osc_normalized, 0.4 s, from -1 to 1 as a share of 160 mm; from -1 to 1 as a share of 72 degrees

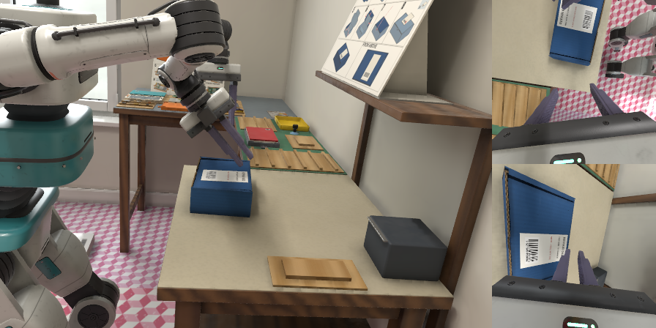R 498 15 117, 67 -8 -74, 73 -10 67, 20. L 450 245 150, 3 -17 -98, -98 -20 0, 80. Base. Camera 322 -928 424, 18 93 -32, 98 -16 9

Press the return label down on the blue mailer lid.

[-0.366, -0.414, 0.253, 0.079, 0.131, 0.039, -0.01, 0.000, 0.000, 0.000, 0.000, 0.000, 0.000, -0.25, 0.000, 0.000, 0.000]
